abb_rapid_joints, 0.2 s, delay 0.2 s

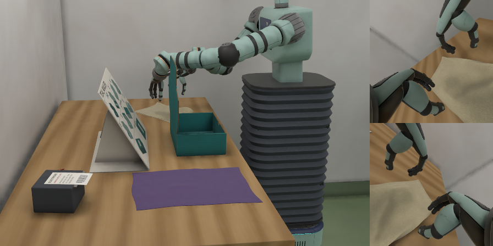R joints 44 -1 -38 87 39 -137 124, 495 -2 92, 0 -1 -100, 87 -50 0, 39, tips 13 14 104, 17 65 105, 3 65 105. L joints 69 36 -65 63 111 -58 -20, 594 89 92, -1 -1 -100, -42 91 0, 39, tips 13 -14 105, 18 -65 105, 3 -65 105. Torso joints 283. Base. Camera 678 2081 600, -10 -95 -30, -99 10 0
T_ROB_R: MoveAbsJ [44.5,-0.9,-38.4,87.1,39.3,-136.7,124.3], vmax, fine, tool0;
T_ROB_R: g_MoveTo 38.8;
T_ROB_R: Set_thumb [12.6,13.8,104.4];
T_ROB_R: Set_index [17.5,65.1,105.4];
T_ROB_R: Set_middle [3.2,65.5,105.2];
T_ROB_L: MoveAbsJ [68.9,36.3,-64.6,62.9,111.3,-58.3,-20.0], vmax, fine, tool0;
T_ROB_L: g_MoveTo 38.6;
T_ROB_L: Set_thumb [12.7,-14.0,104.5];
T_ROB_L: Set_index [17.9,-65.1,105.1];
T_ROB_L: Set_middle [3.3,-65.3,105.4];
Set_torso [282.7];
Set_base [0.0,0.0,0.0];

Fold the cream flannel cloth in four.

T_ROB_R: MoveAbsJ [46.7,4.7,-46.9,76.7,36.2,-117.0,121.9], vmax, fine, tool0;
T_ROB_R: g_MoveTo 54.0;
T_ROB_R: Set_thumb [12.7,6.1,104.4];
T_ROB_R: Set_index [17.4,72.5,105.3];
T_ROB_R: Set_middle [3.2,73.1,105.1];
T_ROB_L: MoveAbsJ [66.0,25.4,-63.4,47.3,109.7,-54.4,-31.1], vmax, fine, tool0;
T_ROB_L: g_MoveTo 53.6;
T_ROB_L: Set_thumb [12.8,-6.3,104.5];
T_ROB_L: Set_index [17.8,-72.5,105.1];
T_ROB_L: Set_middle [3.3,-72.6,105.3];
Set_base [0.0,-0.2,0.0];
